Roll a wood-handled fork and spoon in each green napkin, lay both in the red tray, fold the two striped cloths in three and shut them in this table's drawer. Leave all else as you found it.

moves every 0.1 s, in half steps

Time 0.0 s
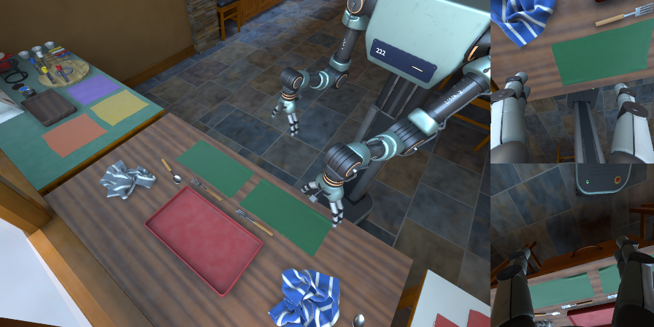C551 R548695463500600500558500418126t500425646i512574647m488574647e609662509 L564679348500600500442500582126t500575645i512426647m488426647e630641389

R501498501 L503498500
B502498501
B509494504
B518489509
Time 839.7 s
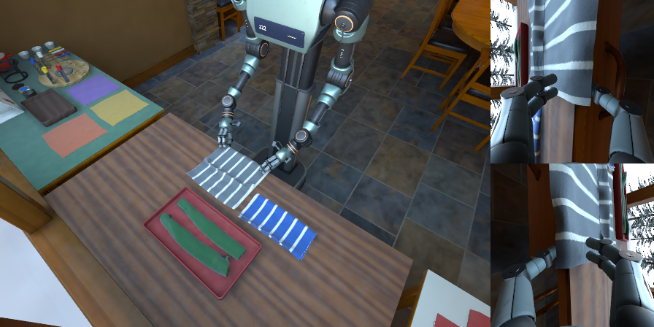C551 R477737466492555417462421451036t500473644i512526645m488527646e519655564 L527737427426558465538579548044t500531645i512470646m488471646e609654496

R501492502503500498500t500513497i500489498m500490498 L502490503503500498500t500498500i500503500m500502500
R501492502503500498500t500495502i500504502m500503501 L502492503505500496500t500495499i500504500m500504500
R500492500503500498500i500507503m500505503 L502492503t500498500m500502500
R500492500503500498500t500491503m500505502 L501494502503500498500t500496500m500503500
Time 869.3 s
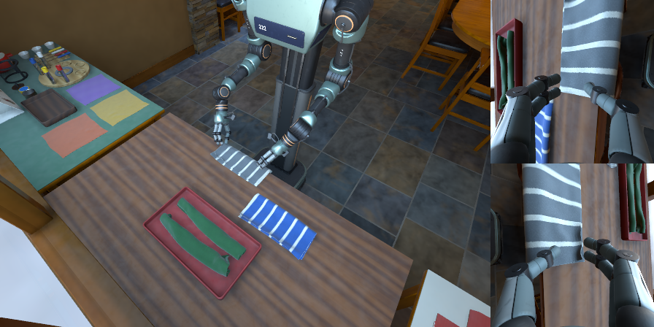C551 R475722461502573432450442436035t500473645i512525646m488525647e522655559 L523721424438576480551558564035t500526646i512475647m488475647e607655495

hold
R500500500 L500502500
hold
R499500498
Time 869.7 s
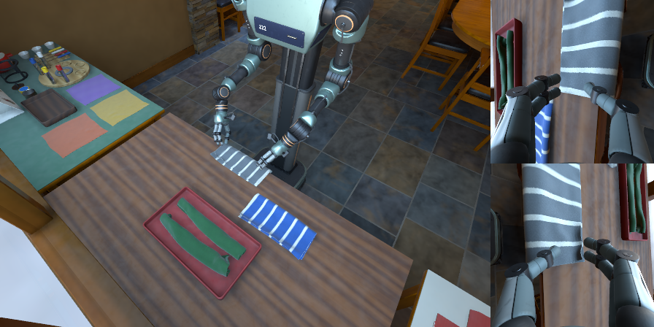C551 R475722460502573432450442436035t500473645i512525646m488525647e522655559 L523722424438576480551558564035t500526646i512475647m488475647e607655495

L498500501
hold
hold
B492500500
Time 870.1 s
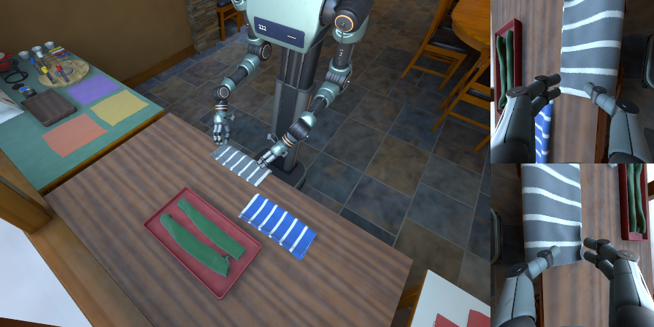C551 R475722460502573432450442436035t500473645i512525646m488525647e522655559 L523722424438576480551558564035t500526646i512475647m488475647e607655495

B478501500
B461502500
R509494511 B449503501
R509494511 B443503501
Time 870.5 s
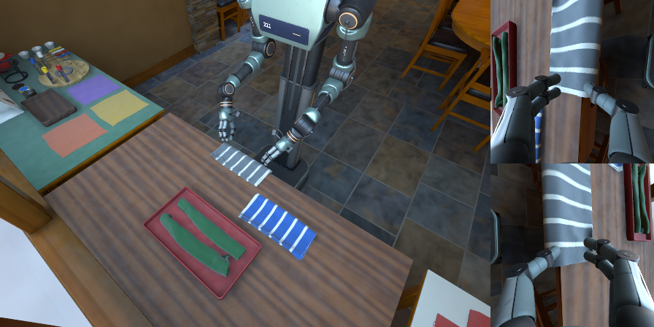C551 R483722470503573432450442436035t500473645i512525646m488525647e531655569 L532722433438576480551558564035t500526646i512475647m488475647e616655506

B446502501
B456502500
B472501500
hold
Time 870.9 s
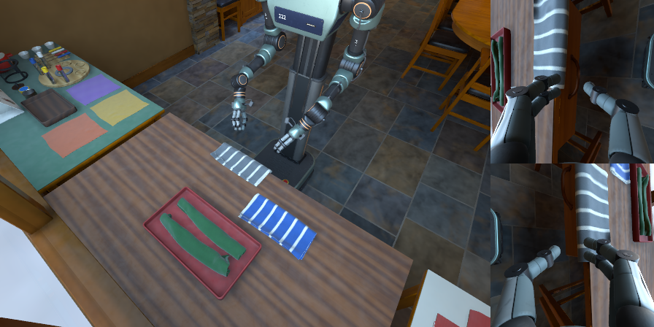C551 R497721486502573431450441436035t500473645i512525646m488525647e543655583 L546721449438576479550559563035t500526646i512475647m488475647e628655520

hold
L495502494
hold
hold
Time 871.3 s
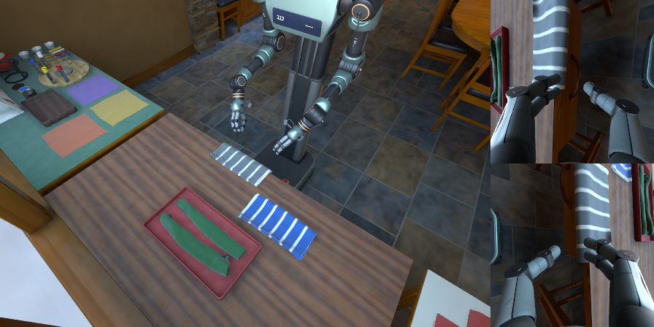C551 R495722484502573432450442436035t500473645i512525646m488525647e543655583 L544722447438576480551558564035t500526646i512475647m488475647e628655519

hold
hold
hold
hold
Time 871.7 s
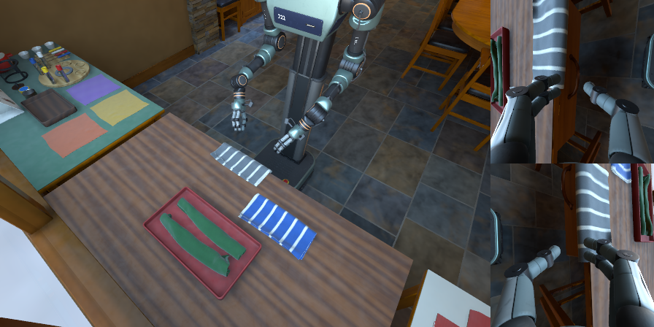C551 R497722485502573432450442436035t500473645i512525646m488525647e543655583 L545721448438576480551558564035t500526646i512475647m488475647e628655520

hold
hold
R501496502 L501502502
Re504510502 L501510502e500512500
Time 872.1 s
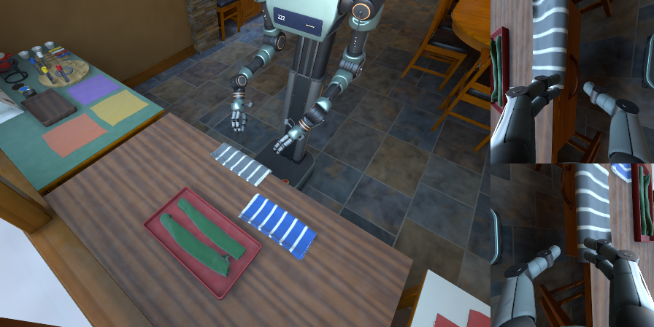C551 R496722484502573432450442436035t500473645i512525646m488525647e543655583 L545722448438576480551558564035t500526646i512475647m488475647e628655519

Re507520502 L501520502e500522500
Re510528503 L500526500e501532502
Re510528503 L500528500e501532502
R501500502e510528503 L501528502e500532500
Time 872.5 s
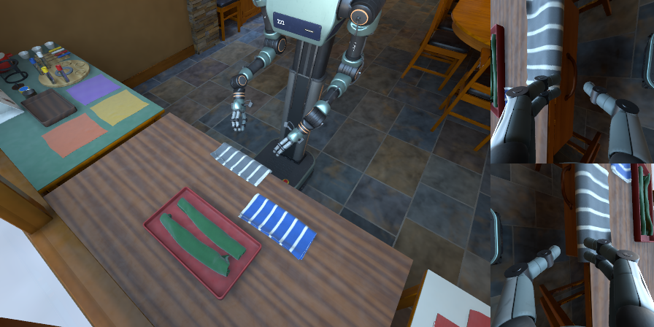C551 R496722484502573432450442436035t500473645i512525646m488525647e545660583 L545727448438576480551558564035t500526646i512475647m488475647e628660519

Re508522501 L501524502e500526500
L501514502e500516500
hold
hold
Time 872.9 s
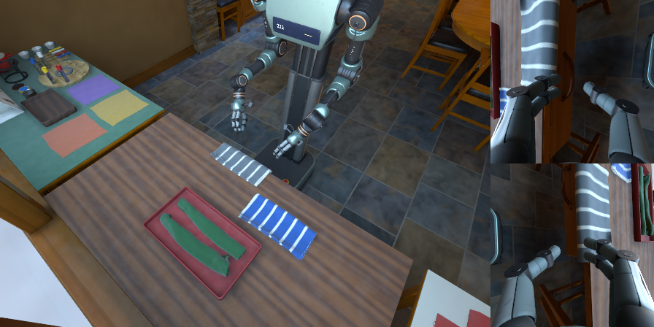C551 R496722485502573432450442436035t500473645i512525646m488525647e546663583 L545730448438576480551558564035t500526646i512475647m488475647e628664520

hold
L497526500489502509500t500501500i500498500m500499500
L495550497479502519500t500503500i500497500m500497500
L496556495475502523500
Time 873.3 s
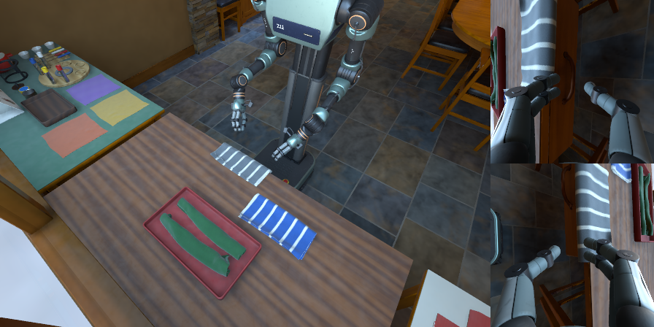C551 R496722485502573432450442436035t500473645i512525646m488525647e546663583 L544737447432569474546567558038t500528646i512473647m488473647e628664519

L497548492475500523500t500501500i500499500m500499500
L495544491478500517500t500501500i500499500m500499500
L494542489483500514500t500501500i500499500m500499500
L491538489486500511500t500502500i500498500m500498500
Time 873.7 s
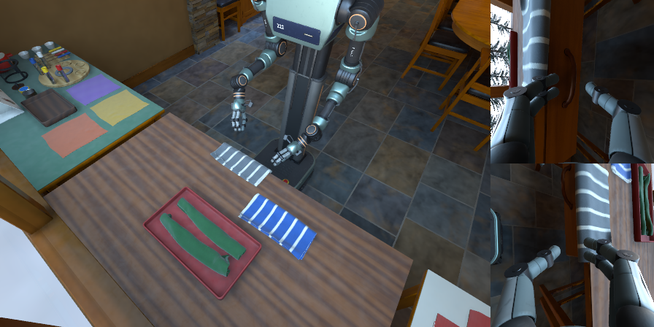C551 R496722485502573432450442436035t500473645i512525646m488525647e546663583 L543745446425557466538579548040t500529646i512472647m488472647e627665515

L491536489486500511500t500501500m500499500
L490534490486500511500t500502500i500498500m500498500
L488528489486500511500
L491516492488500507500
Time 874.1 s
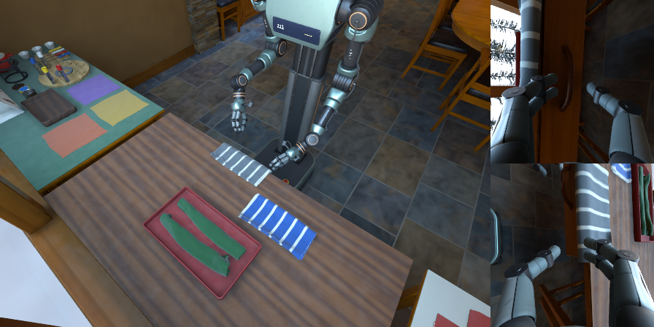C551 R496722484502573432450442436035t500473645i512525646m488525647e546663583 L540752443420546461531587539044t500531646i512470647m488470647e622668509

hold
hold
hold
hold
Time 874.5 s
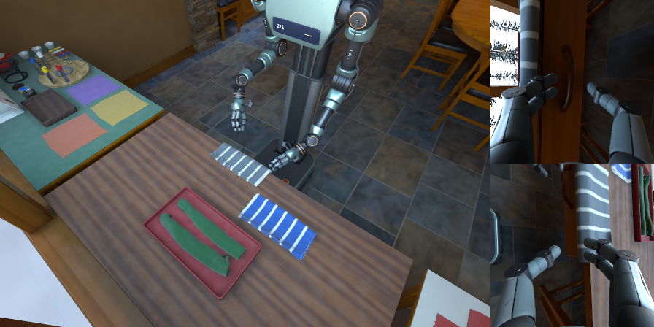C551 R496722484502573432450442436035t500473645i512525646m488525647e546663583 L540753443420545460531587538045t500531646i512470647m488470647e620668508

hold
L495508494497500502500t500498500i500502500m500501500
L492516486495500504500t500494499i500505499m500504499
L488516482495500507500t500497499i500503499m500503499
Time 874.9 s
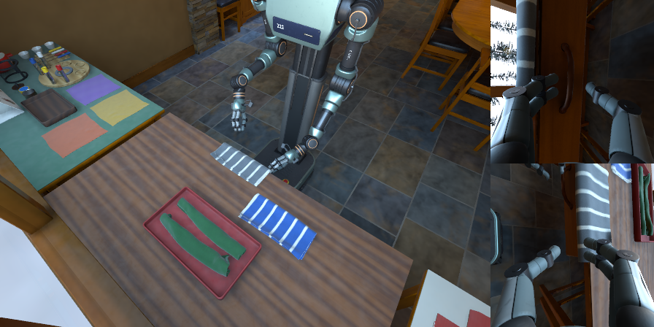C551 R496722485502573432450442436035t500473645i512525646m488525647e546663583 L539755441419543459529589536039t500528645i512472647m488472646e618668505

L488514482495500507500t500490497i500508498m500508498
L488514482494500505500t500499500i500501500m500501500
L486512483494500505500t500493499i500506499m500505500
L486510483t500502502i500500501m500500501
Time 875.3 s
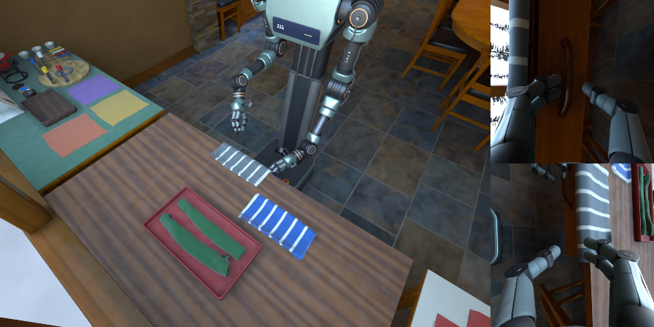C551 R496722484502573432450442436035t500473645i512525646m488525647e546663583 L536757437418538457525591533032t500524644i512476646m488475646e612669497

L485508484t500498500i500502500m500502500
L482508484t500502501i500499501m500500501
L480506485m500499501
L486504488t500498500i500502500m500501500
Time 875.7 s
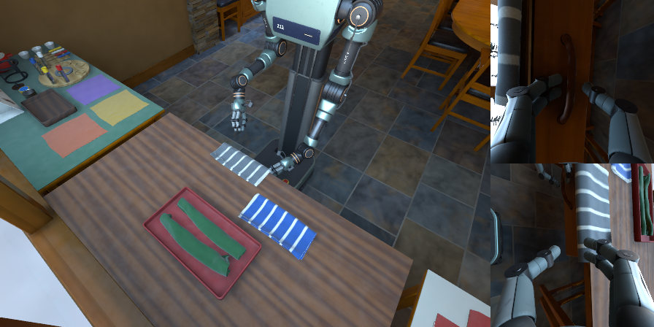C551 R496722484502573432450442436035t500473645i512525646m488525647e546663583 L532759433418538457525591532031t500524645i512477647m488476647e607669490

L491502492t500500501i500501500m500501500
hold
Li500499500
L501500502t500501500
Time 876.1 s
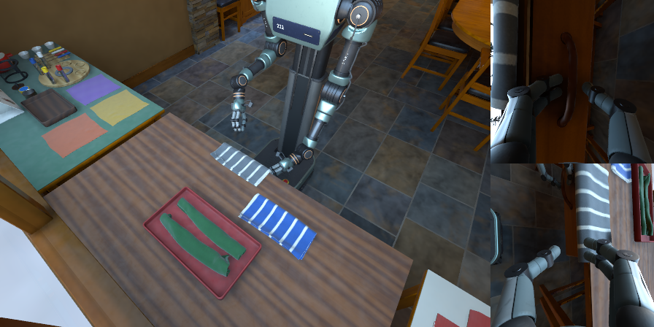C551 R496722484502573432450442436035t500473645i512525646m488525647e546663583 L531760432418538457525591532030t500524646i512477646m488477647e605669488

Lt500497499i500501500m500501500
Lt500492498i500506499m500505499
Lt500497499i500502500m500502500
Lt500491497i500507498m500507498
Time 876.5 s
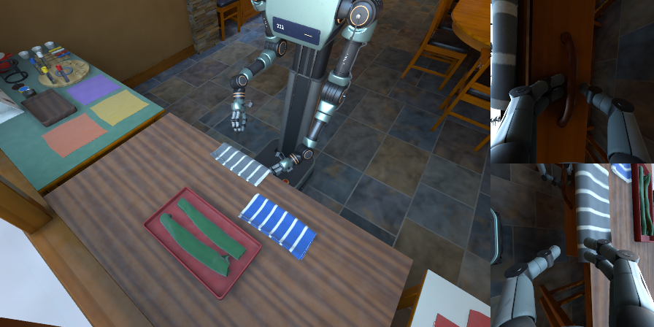C551 R496722484502573432450442436035t500473645i512525646m488525647e546663583 L531760432418538457525591532022t500519644i512480646m488480646e604669488

Lt500501501i500500501m500501501
Lt500494499i500505499m500505499
Lt500502502i500501501m500501501
Lt500496499i500504499m500504499
Lt500490496i500509497m500509497
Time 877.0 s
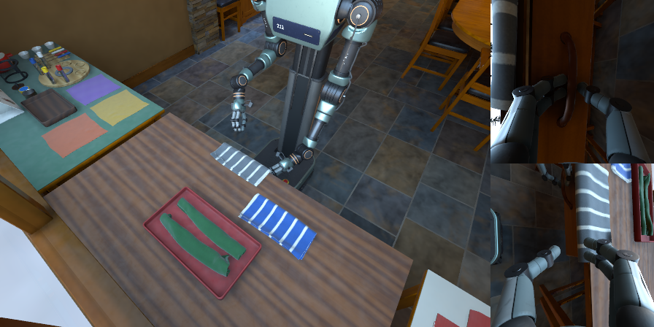C551 R496722484502573432450442436035t500473645i512525646m488525647e546663583 L531760432418538457525591532013t500515644i512485646m488484646e604669488

Lt500499500i500501500m500501500
Lt500493498i500505499m500505499
Lt500488495i500510496m500508497
Lt500481490i500516493m500514494
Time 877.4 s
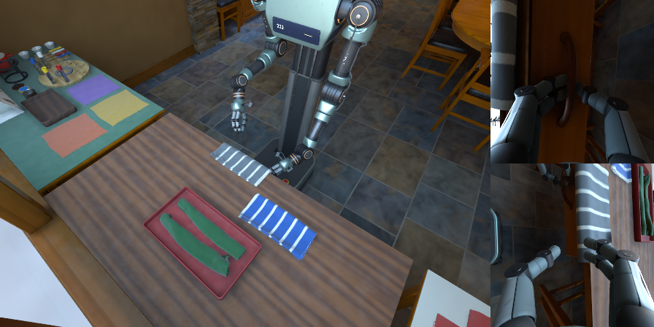C551 R496722484502573432450442436035t500473645i512525646m488525647e546663583 L531760432418538457525591532004t500510643i512487645m488491644e604669487

Lt500482490i500516493
Lt500480489i500518492m500511495
Lt500481490m500510496
hold
Lt500481490i500518493
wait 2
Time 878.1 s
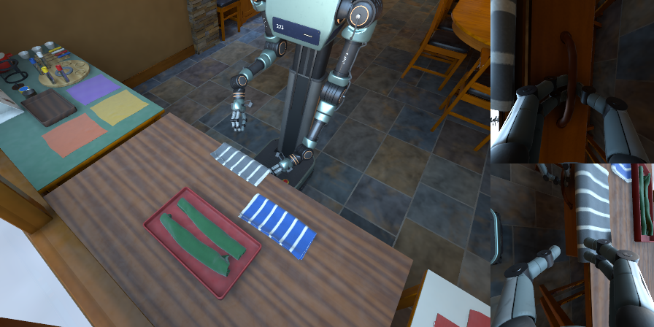C551 R496722484502573432450442436035t500473645i512525646m488525647e546663583 L531760432418538457525591533000t500509643i512489645m488495643e604669487

L505496506497500500500t500480489i500519492
L507496509
L507496512
L510496515
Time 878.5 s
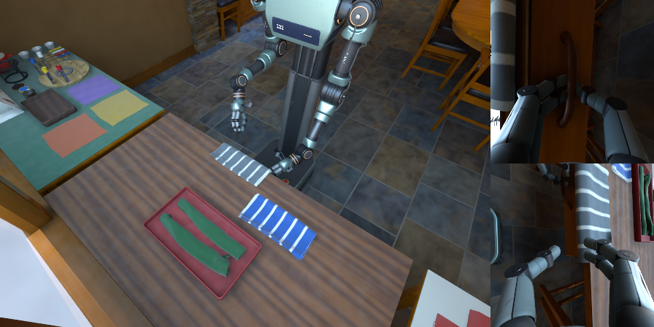C551 R496722484502573432450442436035t500473645i512525646m488525647e546663583 L531760432418537457525591532000t500509643i512489646m488495643e604669488

L511494517
L512494518
L512494518
L511496517
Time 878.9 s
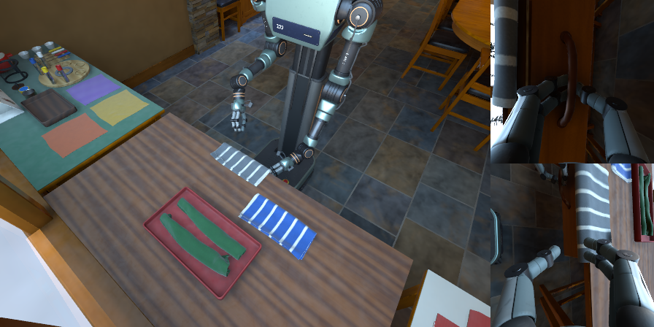C551 R496722484502573432450442436035t500473645i512525646m488525647e546663584 L533760434418538457525591532000t500509643i512489646m488495643e606669490

L512496518
L512496518
L513496520
L513494520
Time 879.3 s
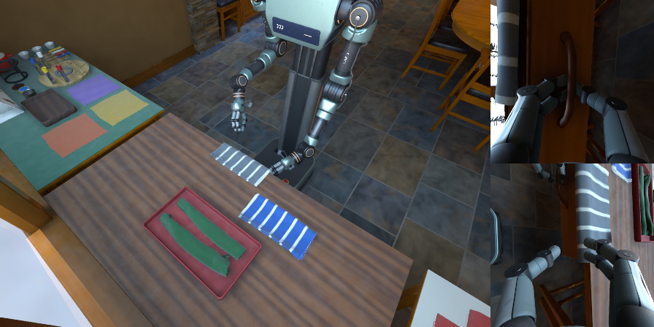C551 R496722484502573432450442436035t500473645i512525646m488525647e546663584 L534760436418538457525591532000t500509643i512489646m488495643e608669492

L515494522
L516496523
L516496523
L516496523t500479488i500519490m500508497
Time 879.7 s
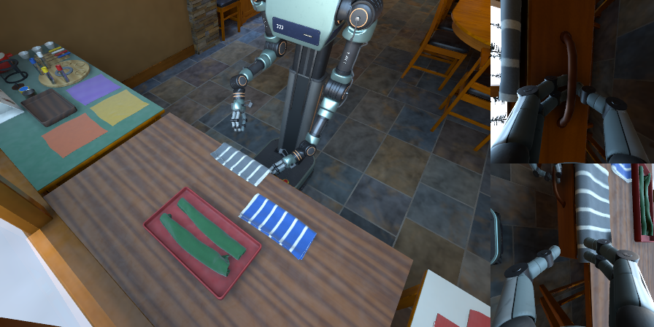C551 R496722484502573432450442436035t500473645i512525646m488525647e546663584 L536760439418538457525591532000t500509643i512489646m488495643e610669495

L512494518
hold
hold
hold
L510496515
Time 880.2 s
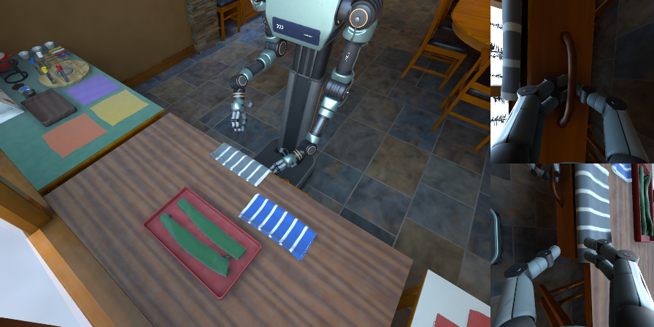C551 R496722484502573432450442436035t500473645i512525646m488525647e546663584 L537760439418538457525591532000t500509643i512489646m488495644e611669496

L515496522
L520496528
L522494531
L522494534
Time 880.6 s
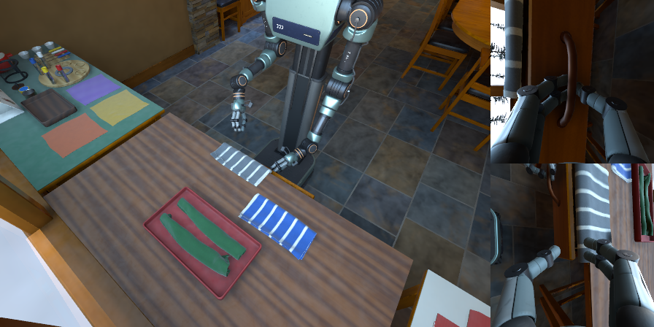C551 R496722484502573432450442436035t500473645i512525646m488525647e546663584 L540760443418538457525591532000t500509643i512489646m488495644e613669499

L522494534
L523496535
L524496537
L527494540
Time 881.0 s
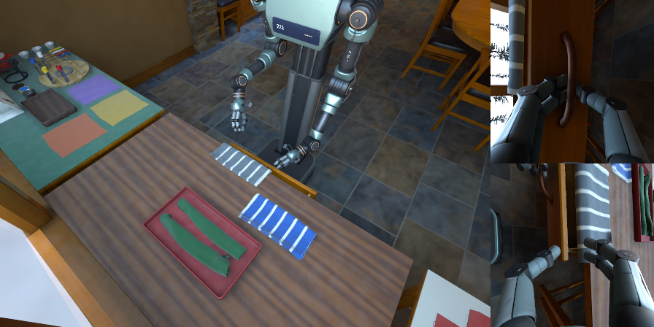C551 R496722484502573432450442436035t500473645i512525646m488525647e546663583 L543760447418538457525591532000t500509643i512489646m488495644e616669503

L528494542
L529496543
L530496545
L533496548
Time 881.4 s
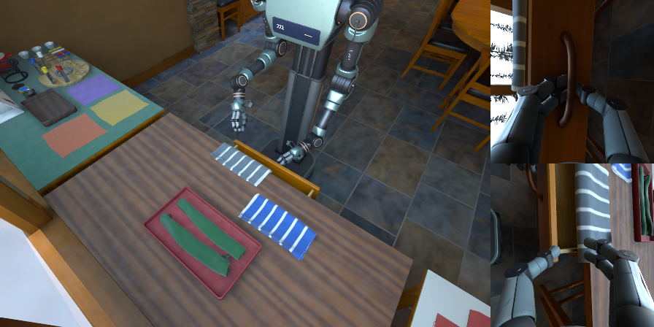C551 R496722484502573432450442436035t500473645i512525646m488525647e546663583 L548760454418538457525591532000t500509643i512489646m488495644e620668508

L534496549
L535496551
L535494551
L537496553499500498500
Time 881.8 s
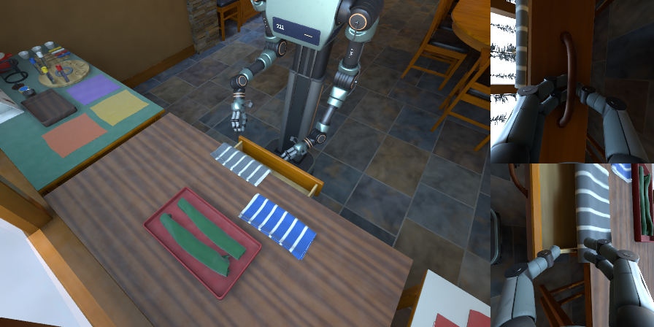C551 R496722484502573432450442436035t500473645i512525646m488525647e546663583 L555760461418538457525591532000t500509643i512489646m488495644e624666513

L535496551
L525496539
Li500520490m500506497
hold
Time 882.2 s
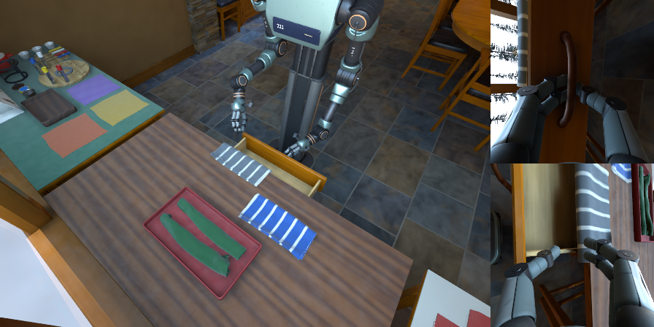C551 R496722484502573432450442436035t500473645i512525646m488525647e546663583 L559760467418538456525591532000t500509643i512489646m488495644e627665517

hold
L508494517
L512494521
L516494526
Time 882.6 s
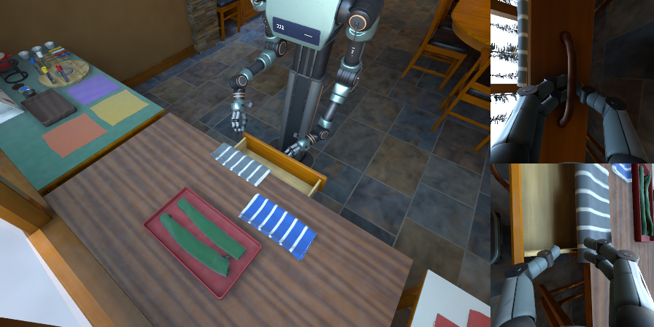C551 R496722484502573432450442436035t500473645i512525646m488525647e546663583 L560760468418538456525591532000t500509643i512489646m488495644e627665517

L516494526
L517494528
L516494526
L516494526
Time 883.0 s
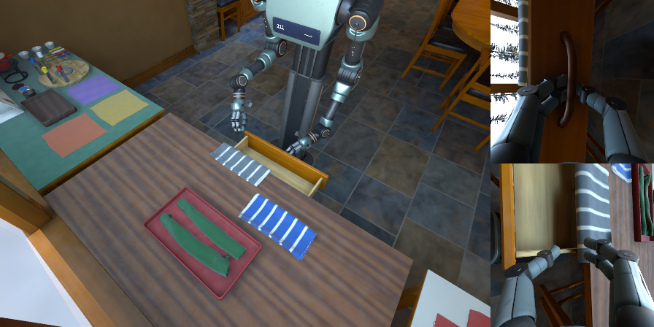C551 R496722484502573432450442436035t500473645i512525646m488525647e546663583 L562760470418538456525591532000t500509643i512489646m488495644e629664519

L516494526
L514494527
L514494527501502502500
L514494527
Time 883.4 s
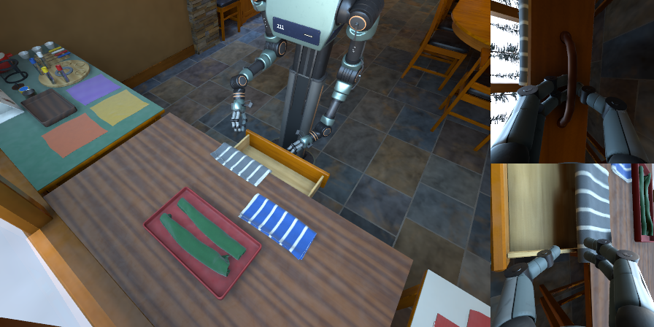C551 R496722484502573432450442436035t500473645i512525646m488525647e546663583 L564760473418538456525591532000t500509643i512489646m488495644e630663520

L514494527
L514494527
L513494526
L510494523
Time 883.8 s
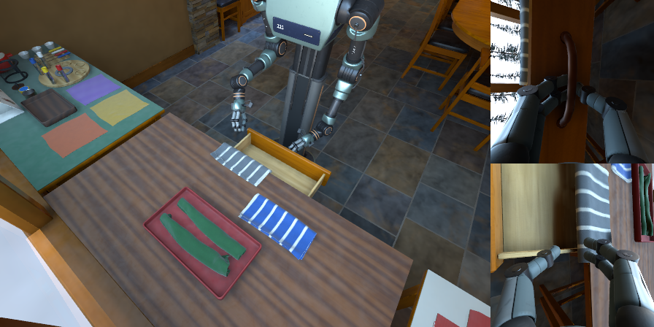C551 R496722484502573432450442436035t500473645i512525646m488525647e546663583 L566760476418538457525591532000t500509643i512489646m488495644e631663521

hold
hold
hold
L506494518
L510494523i500521489
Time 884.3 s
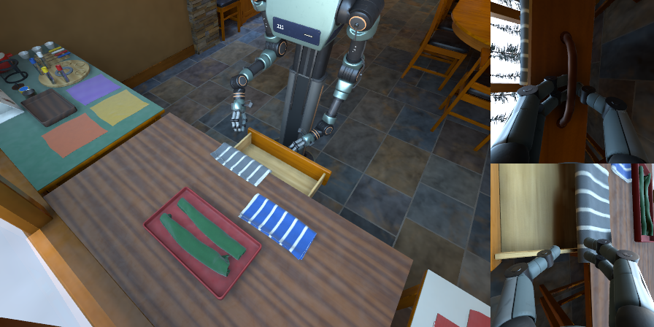C551 R496722484502573432450442436035t500473645i512525646m488525647e546663583 L567760477418538457525591532000t500509643i512489646m488495644e631662521

L514494527
L514494527
L514494527
L514494527
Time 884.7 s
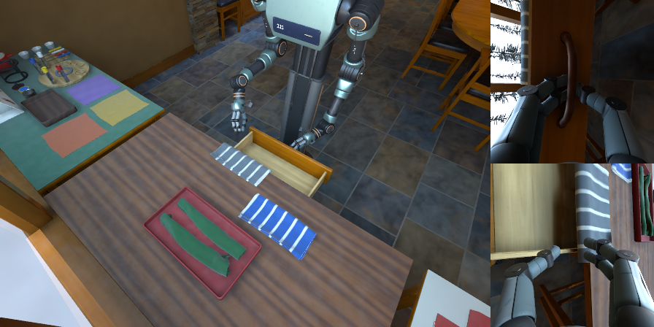C551 R496722484502573432450442436035t500473645i512525646m488525647e546663583 L569760480418538457525591532000t500509643i512489645m488495644e632662523

L514494527
L514494527497500500500
L514494527
L512494528
